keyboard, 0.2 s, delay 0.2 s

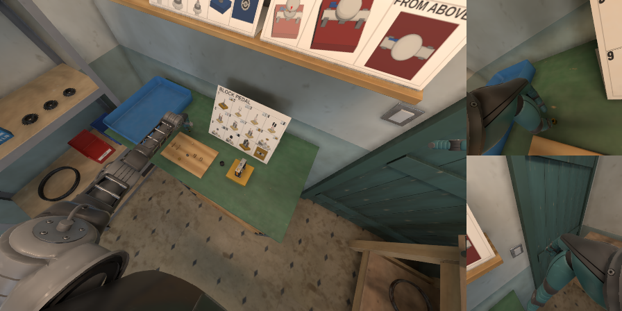R 415 233 134, 0 82 57, 100 0 -1, 96, tips 15 -12 123, 21 106 124, 4 106 125, -13 107 122. L -286 800 592, 0 100 1, 6 1 -100, 7, tips 15 -31 125, 16 -63 126, 6 -43 74, -10 -40 66. Base. Head 31 64. Camera 845, 0 90 44, 100 0 0

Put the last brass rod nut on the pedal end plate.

L> f14 s2 z4
